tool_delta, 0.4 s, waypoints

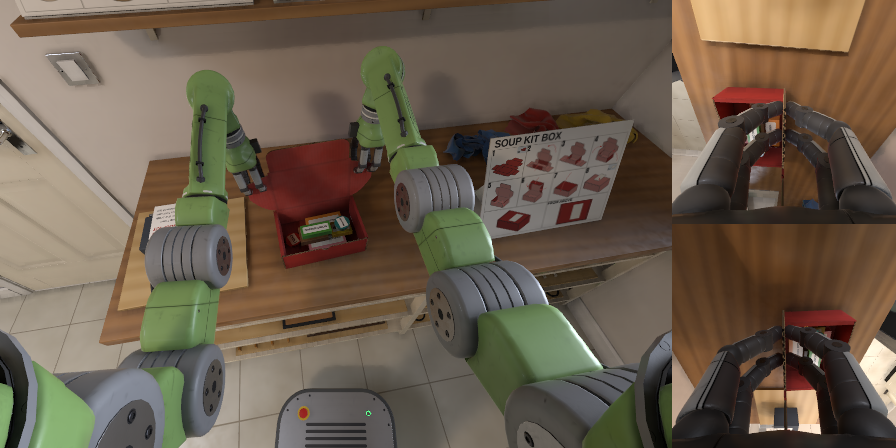R 71 555 576, -10 99 -4, 25 -2 -97, 0, tips 18 -7 146, 18 7 146, -18 7 146, -18 -7 146. L -206 556 504, 11 99 1, -25 2 97, 0, tips 19 7 146, 18 -7 146, -18 -7 146, -18 7 146. Base. Head 0 55. Camera 746, 0 82 57, 100 0 0

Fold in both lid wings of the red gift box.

R500509500505499517500t500510495i500486493m500484492r500515493 L499491500494499483500t500490495i500516492m500515493r500484492 B500500500
